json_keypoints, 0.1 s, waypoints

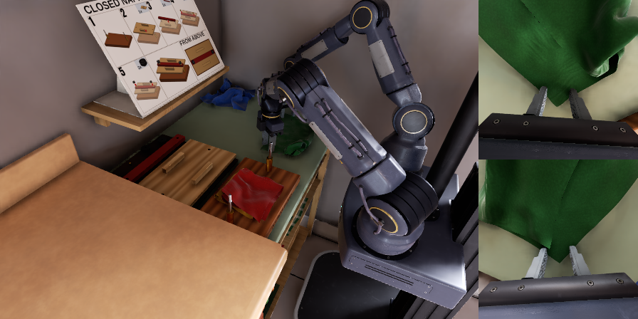R 501 -358 14, 3 -4 -100, 77 64 0, 39. L 486 -106 13, 0 0 -100, -76 64 0, 39. Base. Camera 161 797 680, 35 -71 -61, -89 -45 1
{"right": {"points": [497.0, -352.6, 133.6, 478.3, -376.6, 13.8, 523.8, -339.1, 13.7]}, "left": {"points": [486.1, -105.5, 133.3, 463.8, -86.7, 13.2, 509.0, -124.7, 13.4]}, "base": [0.0, 0.0, 0.000]}

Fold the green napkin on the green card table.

{"right": {"points": [497.4, -352.2, 132.1, 480.4, -375.0, 12.4, 522.0, -340.7, 12.1]}, "left": {"points": [486.5, -105.2, 131.7, 465.8, -88.4, 11.7, 506.4, -122.7, 11.7]}}
